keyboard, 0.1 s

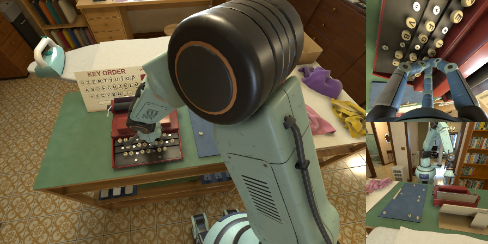R -131 620 348, -5 96 29, -14 -29 95, 0, tips 0 -1 143, 6 8 147, -7 8 148. Base. Head -8 56. Camera 1515, 0 83 56, 100 0 0

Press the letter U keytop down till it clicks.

> r6 thumb 0 -10 3 index 10 5 4 middle -10 6 4
